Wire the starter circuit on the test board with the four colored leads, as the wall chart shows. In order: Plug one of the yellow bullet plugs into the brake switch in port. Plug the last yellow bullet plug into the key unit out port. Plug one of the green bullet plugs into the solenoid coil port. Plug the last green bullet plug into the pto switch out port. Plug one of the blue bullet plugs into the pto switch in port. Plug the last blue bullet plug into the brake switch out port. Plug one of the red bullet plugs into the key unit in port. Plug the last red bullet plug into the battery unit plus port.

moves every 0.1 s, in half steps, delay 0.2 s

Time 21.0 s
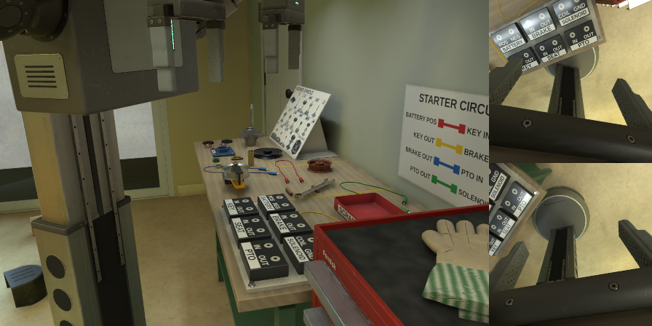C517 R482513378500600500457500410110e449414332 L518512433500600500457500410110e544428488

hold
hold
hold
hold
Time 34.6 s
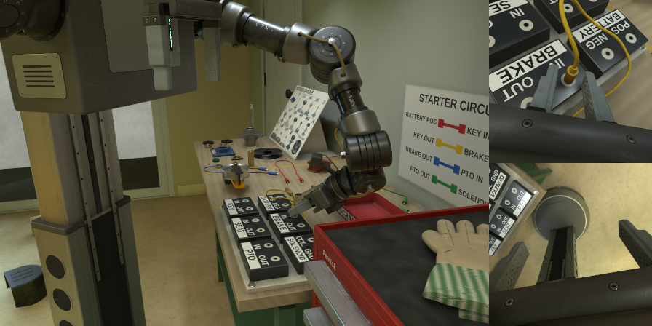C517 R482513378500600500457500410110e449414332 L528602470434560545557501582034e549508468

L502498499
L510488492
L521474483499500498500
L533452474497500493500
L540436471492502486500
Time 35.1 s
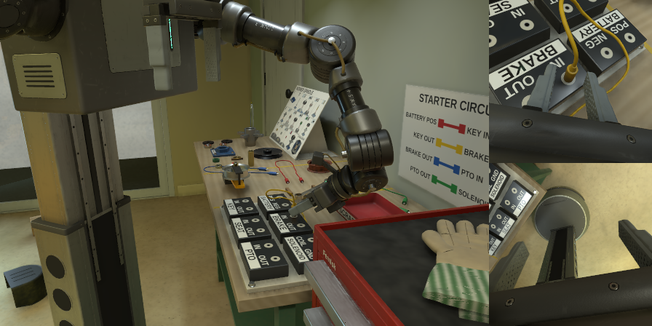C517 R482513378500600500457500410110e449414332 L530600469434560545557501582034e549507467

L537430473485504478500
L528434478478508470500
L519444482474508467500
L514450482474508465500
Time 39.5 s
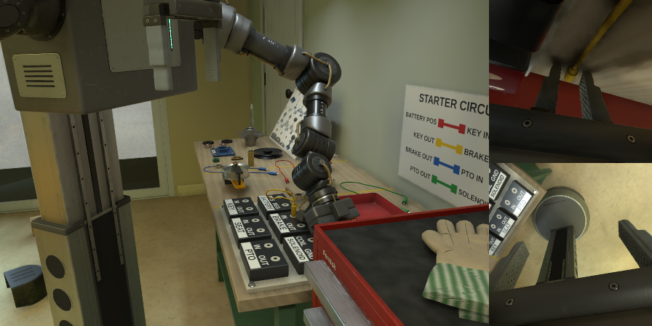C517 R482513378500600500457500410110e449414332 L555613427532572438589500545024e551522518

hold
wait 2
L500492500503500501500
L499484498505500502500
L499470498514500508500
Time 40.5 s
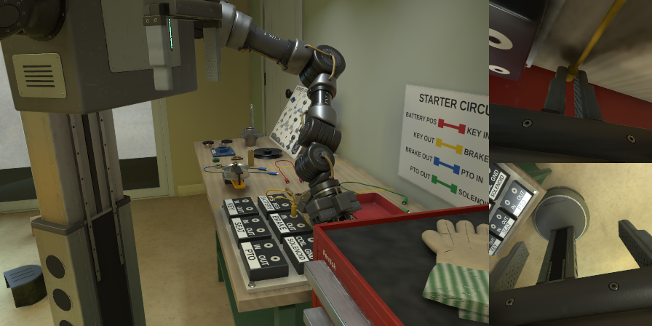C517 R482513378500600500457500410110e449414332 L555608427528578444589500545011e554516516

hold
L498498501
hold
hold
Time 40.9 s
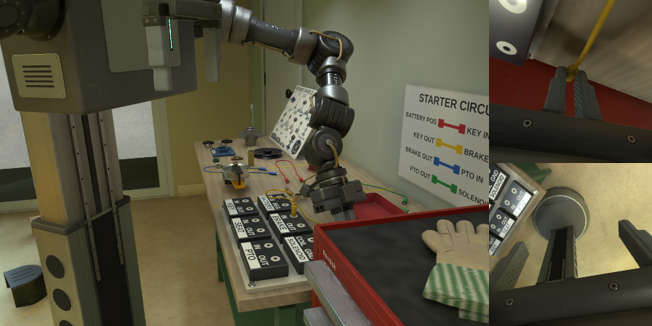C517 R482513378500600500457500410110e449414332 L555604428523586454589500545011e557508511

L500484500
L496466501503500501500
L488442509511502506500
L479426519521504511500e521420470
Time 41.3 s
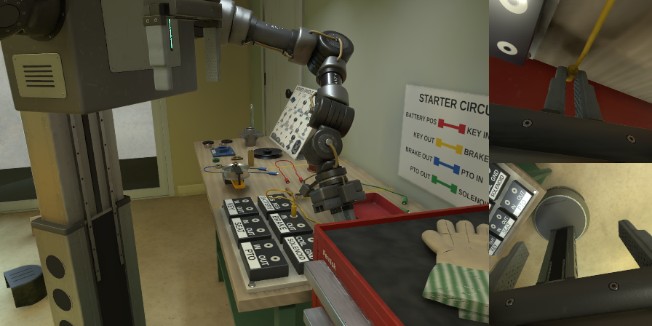C517 R482513378500600500457500410110e449414332 L555603428523586454589500545011e557508511

L470420529529506514500e519404456
L461424539536506516500
L452430549539506517500
L446436555539506517500
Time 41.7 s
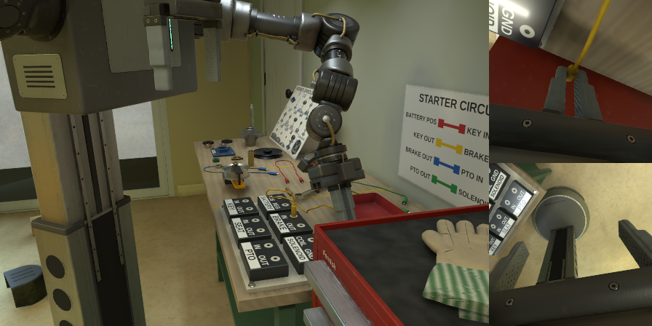C517 R482513379500600500457500410110e449414332 L551590431517591463590500543011e560495507

L438442563539508517500
L434448567539508517500
L431458570541506516500
L428466573541506516500e493458454
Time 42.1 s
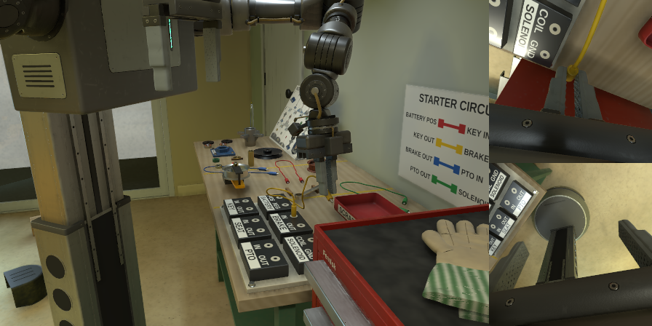C517 R482513378500600500457500410110e449414332 L541577441506599486592500539011e561480499

L426474574541506516500e492468452
L423484573540508514500
L423494573540508514500e490496442
L425506572540508514500e487500432
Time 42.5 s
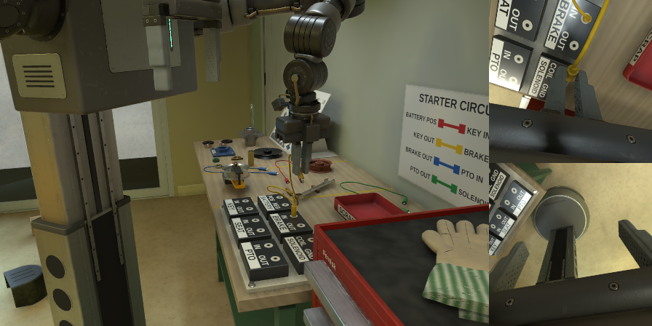C517 R482513378500600500457500410110e449414332 L528570455496599511594500535011e560471491

L432516569540506514500e481514428
L435526564540506514500
L441540557540506514500
L449550552539506513500
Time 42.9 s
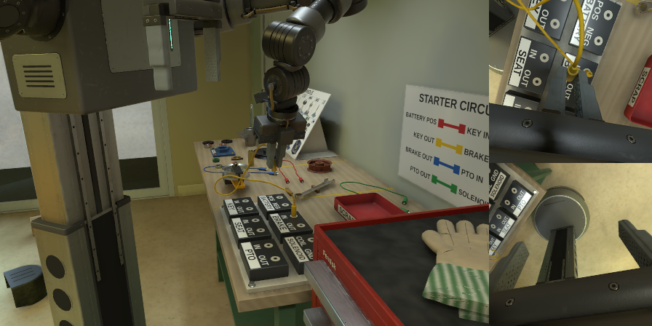C517 R482513378500600500457500410110e449414332 L514571469489592537595499530011e557472478

L457566545539508511500
L464578535534506510500
L475580525526504507500
L484570515514504503500
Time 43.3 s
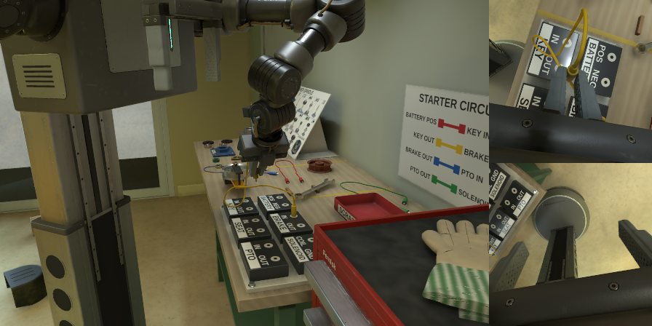C517 R482513378500600500457500410110e449414332 L504580479484578560596500526011e552487466

L492554507507502502500
L497536503
L500518500
hold
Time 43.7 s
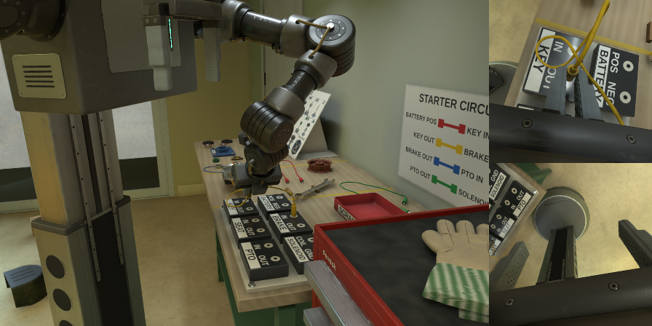C517 R482513378500600500457500410110e449414332 L500594482483569571597500524011e546503460

hold
hold
hold
L501508502
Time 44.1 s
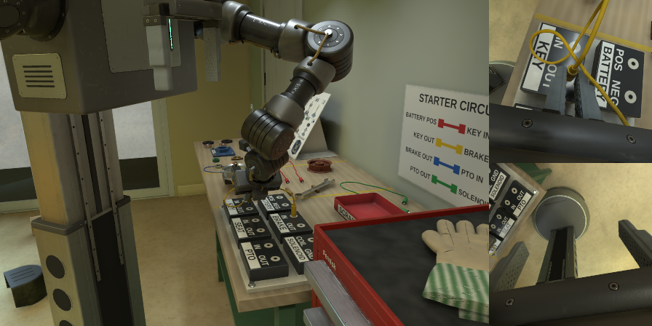C517 R482513378500600500457500410110e449414332 L500596482482569571597500524011e545505460

L500514504
L499516503
L500514500
L500514500
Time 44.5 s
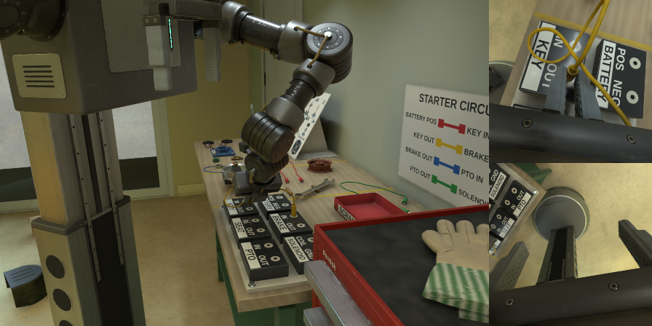C517 R482513378500600500457500410110e449414332 L500598483482569571597500524011e545506460

L500514500
L500510500499500498500
hold
hold
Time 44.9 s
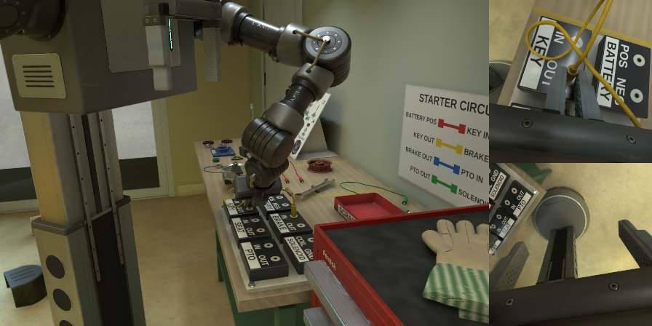C517 R482513378500600500457500410110e449414332 L500600483482568571597500524011e544508460

L501512502498500501500
L500520500
L500524500498500501500
L500522500
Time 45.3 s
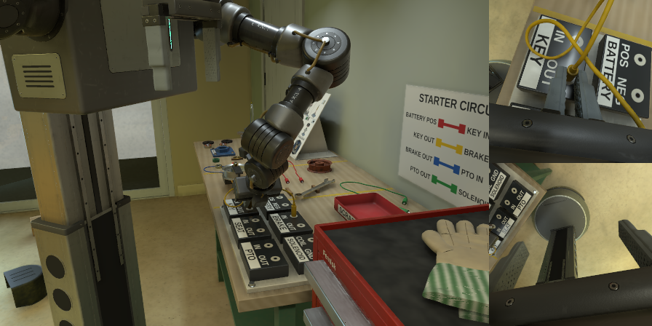C517 R481513378500600500457500410110e449414332 L500601483483568571597500524011e544509460

hold
hold
hold
L501526502489500500500
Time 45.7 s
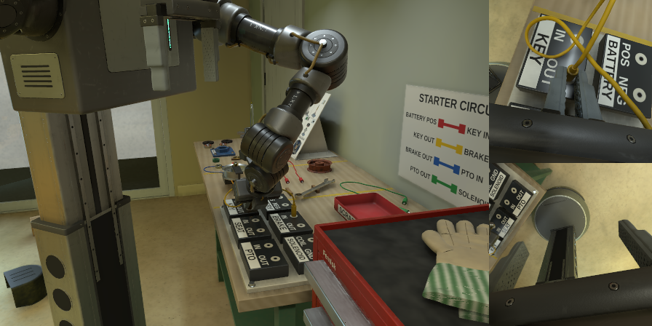C517 R481513378500600500457500410110e449414332 L500602483483567572597499524011e543510459

L500528500487500499500
L500530500
hold
hold
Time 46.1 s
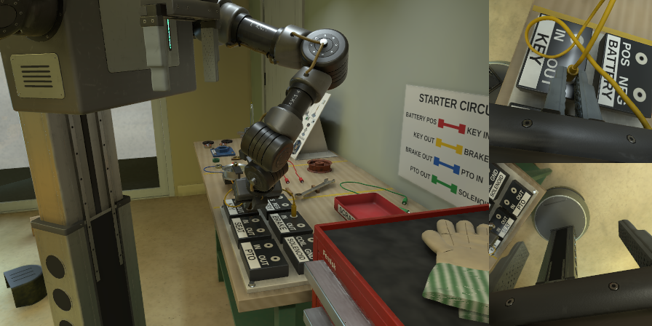C517 R481513378500600500457500410110e449414332 L500602483483568572597500523011e544510459

hold
L500518500492498501500
L500506500494498502500e507492506
L500502500
L500500500496500501500
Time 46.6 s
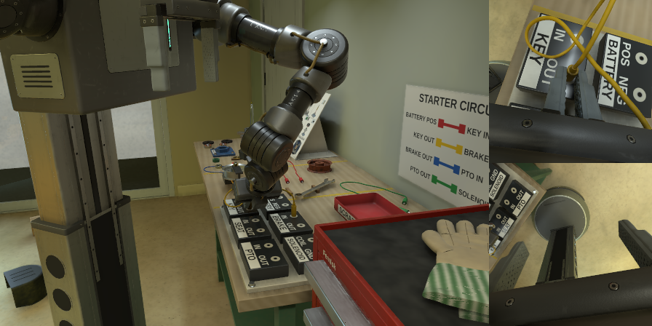C517 R481513378500600500457500410110e449414332 L500602483483568571597500523011e544510460

L500498500498500501500
hold
hold
hold
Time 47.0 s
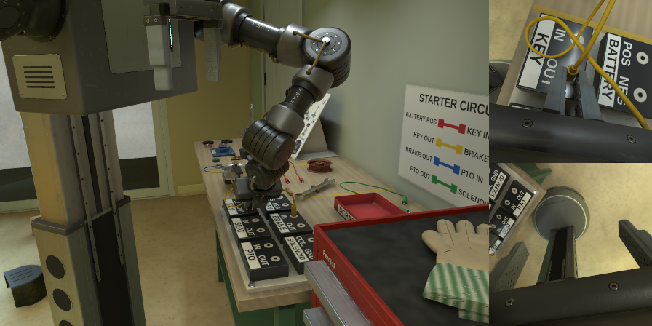C517 R482513378500600500457500410110e449414332 L500602483482569570597501524011e544508460

L500498500500500500523
hold
hold
hold
hold
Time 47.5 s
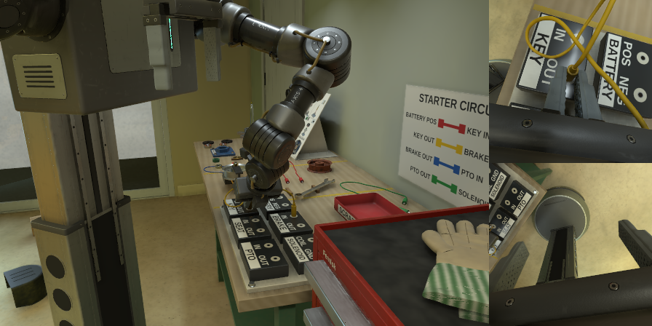C517 R482513378500600500457500410110e449414332 L500602483482569570597501524014e544508460

hold
L502496495
L504484483501500497500
L512464470499500498500
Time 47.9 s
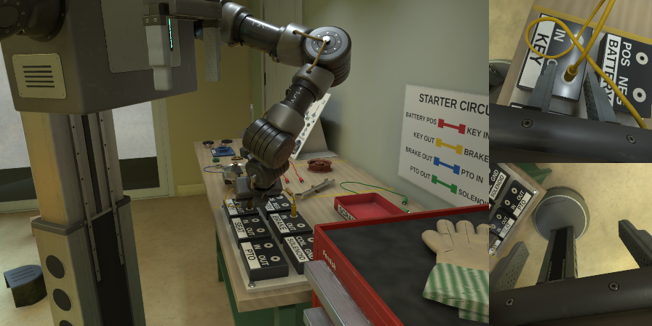C517 R482513378500600500457500410110e449414332 L501601483482569570597501524034e544508460

L519440460495498498500
L534422465488496496500
L550412479478494493500
L567418495471494492500
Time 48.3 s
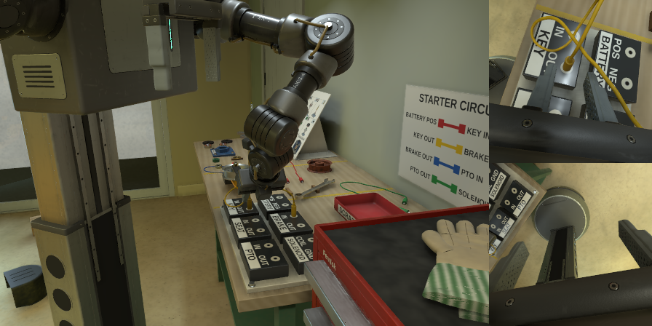C517 R482513378500600500457500410110e449414332 L503593476482571568597500525034e545502458

L582430507467492492500
L593448513466492490500
L603462518468492489500
L606476519470492490500e522438622
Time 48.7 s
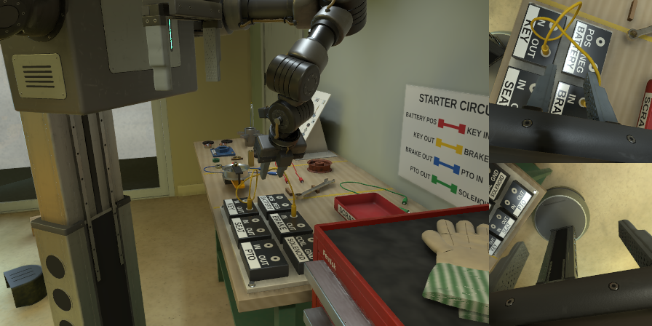C517 R482513378500600500457500410110e449414332 L517578475484584552596500529034e555482472

L610488519470492490500
L610500519472494489500
L613508520472494487500e501506620
L611514521474494489500e497522615
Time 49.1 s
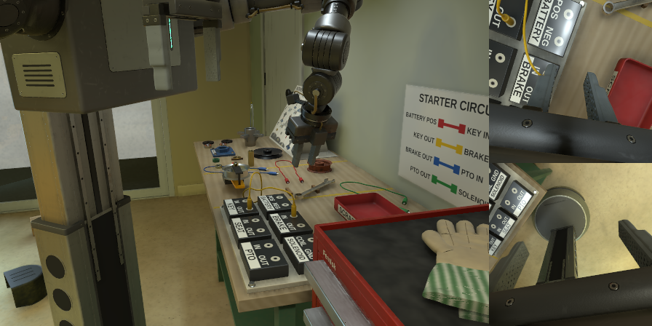C517 R482513378500600500457500410110e449414332 L538573479488594533594501534034e560469496

L611520521474494489500e493534608
L609526520474494489500e489538592
L609530520473494487500
L606534519473492487500
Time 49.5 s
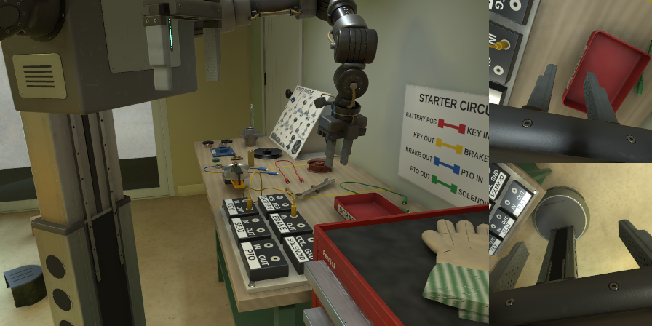C517 R482513378500600500457500410110e449414332 L560576482493599515593501537034e560471519

L604540520473492487500
L603544518473494487500
L601550517471494486500
L598556514470492484500
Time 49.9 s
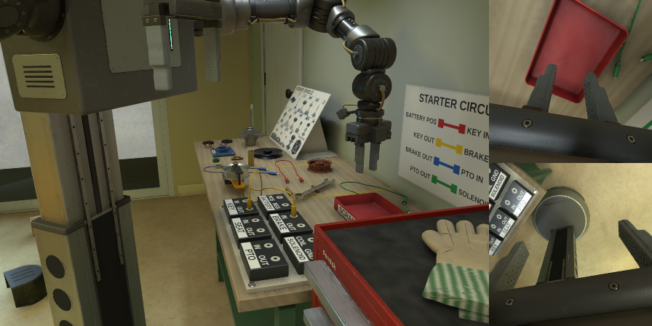C517 R482513378500600500457500410110e449414332 L580583486501600497591501542034e558478532

L593562513467490481500
L580562512467492481500
L562560510472494483500
L538550504480496488500
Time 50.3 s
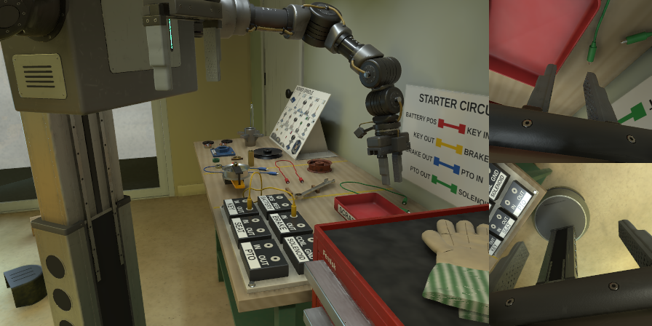C517 R482513378500600500457500410110e449414332 L599594489512597477588500547034e555487539

L519540499489496494500
L507526495
L500512496497500499500
hold
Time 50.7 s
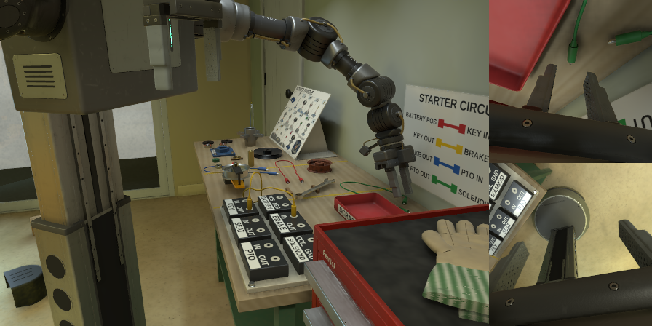C517 R482513379500600500457500410110e449414332 L607603491519593467587500549034e553497541

hold
hold
L499504498492500497485
L501510497486498491500
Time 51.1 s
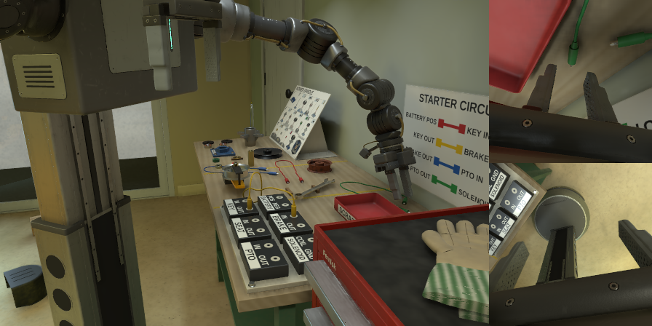C517 R482513378500600500457500410110e449414332 L607604490519592466587500549034e553499540

L501520497478498487500
L499526498475498484500
L500530500475498486500
L500532500480500488500
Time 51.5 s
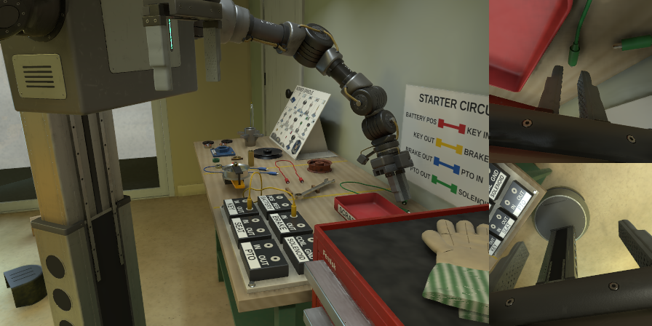C517 R482513378500600500457500410110e449414332 L607606490524587457587500550019e551502544

L500528500489500494500
L497524499
L499512498
hold
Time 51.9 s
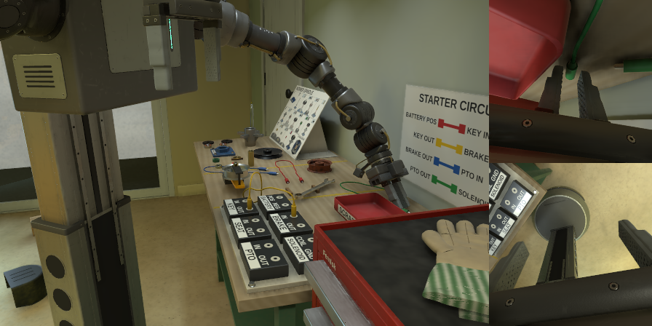C517 R482513378500600500457500410110e449414332 L607612490530580448587500550019e547510547

L500500500
L500500500500500500481
hold
hold
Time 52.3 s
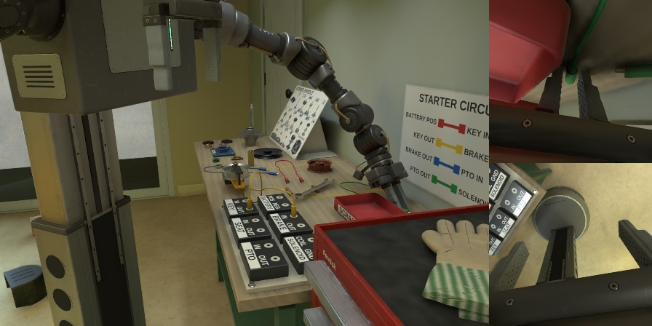C517 R482513378500600500457500410110e449414332 L607613490530580448587500550019e547511546

hold
hold
L498492501503500501500
L498482501505500502500
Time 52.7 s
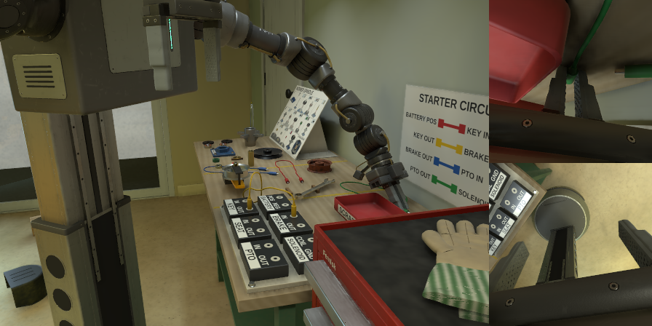C517 R482513378500600500457500410110e449414332 L607613490530580448587500550011e547511546

L500470500514500508500
L499464498523500515500
L500460500525500516500
L498466501523500515500e525452471
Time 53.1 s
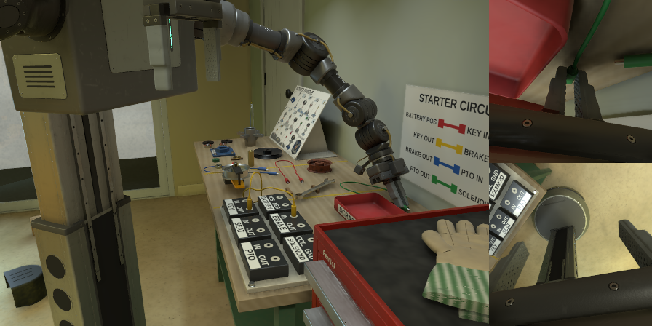C517 R482513379500600500457500410110e449414332 L607610490528584453586500550011e548508547

L499480503516500509500
hold
hold
hold
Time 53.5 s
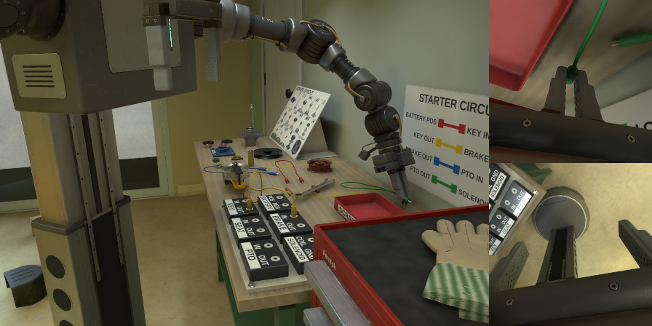C517 R482513378500600500457500410110e449414332 L607604490521591465587500550011e553499542

hold
L499482498501498502500
L496464495503496503500
L487440488509490507500
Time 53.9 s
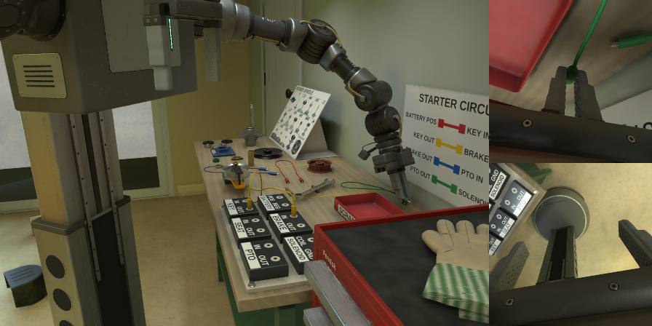C517 R482513378500600500457500410110e449414332 L607604490521591465586500550011e553499541

L474428482517486511500
L464424473524480517500
L453426467527476520500
L440430457526474522500
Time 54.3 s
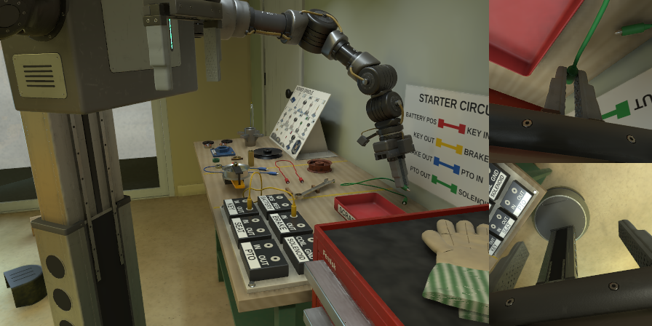C517 R482513379500600500457500410110e449414332 L604593488518595473583500557011e554492542

L432434451526474522500
L423438446525476525500e523452422
L418442444522476524500
L415448441522478524500
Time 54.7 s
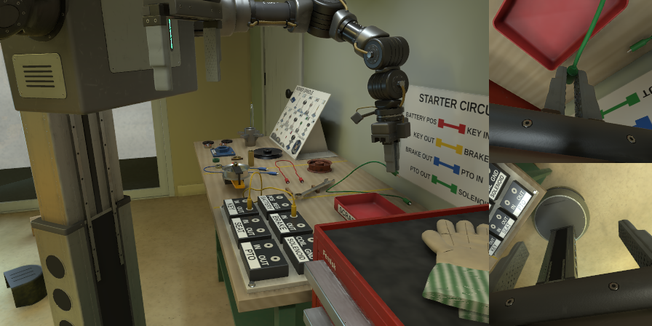C517 R482513378500600500457500410110e449414332 L592579480508599491572500570011e558482533

L413452437519478522500
L411454436518480523500e508462415
L411458436516480524500e503452413
L408462435516480524500e499452415
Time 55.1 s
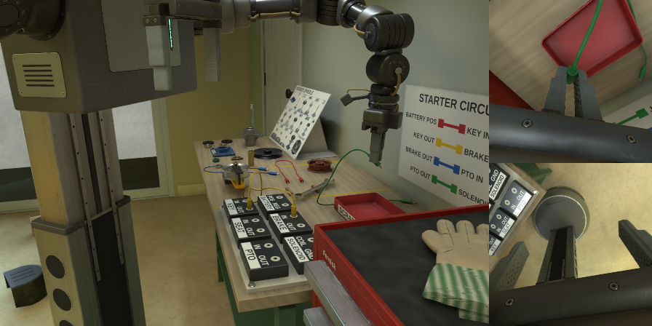C517 R482513378500600500457500410110e449414332 L576569468494600505561500580011e561475518

L407464433513480523500e496472418
L406470434513480523500e493478421
L408474435512478525500e492486430
L406482434513478529500
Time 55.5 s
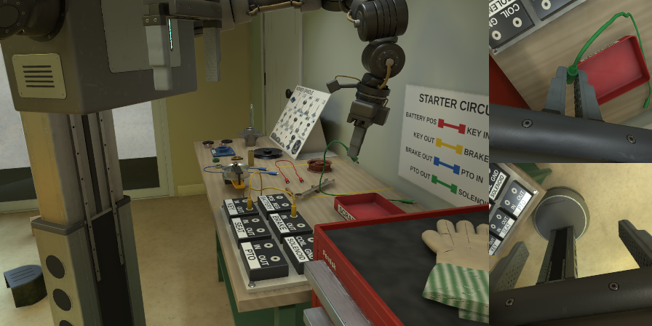C517 R482513378500600500457500410110e449414332 L558562456478597513550500587011e560467502

L410490434512476530500
L418504439510476532500
L430518448510474532500
L445536457509474533500
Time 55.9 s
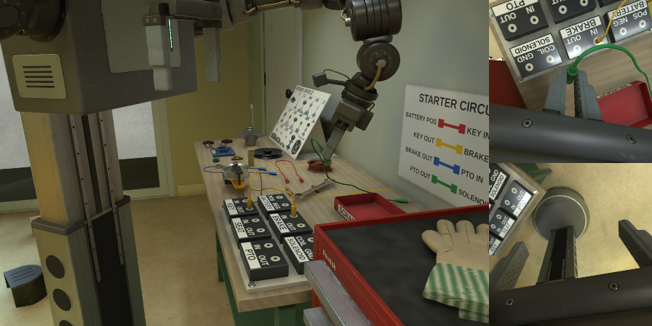C517 R482513378500600500457500410110e449414332 L540559443459590516536499593011e559467489

L462552470506474532500
L481570484504474533500
L498586494504474533500
L513598506503476531500
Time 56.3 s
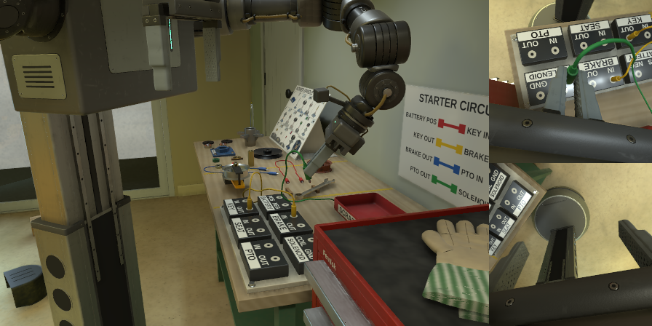C517 R482513378500600500457500410110e449414332 L530566436438577512519500598011e558479481

L521604511502478527500
L521594511500486517500
L516580509501492508500
L508556505501496502500
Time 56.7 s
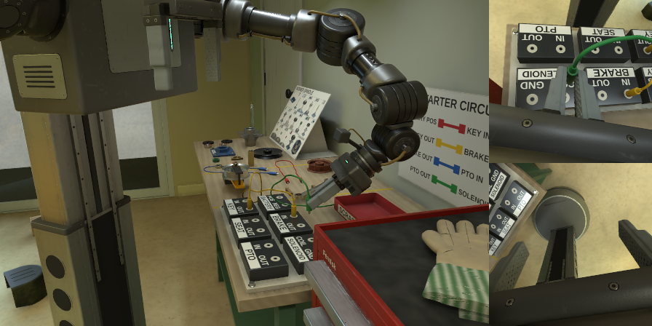C517 R482513378500600500457500410110e449414332 L533585437422562503503500600011e555498475

L503538503500498500500
L503518501
hold
hold
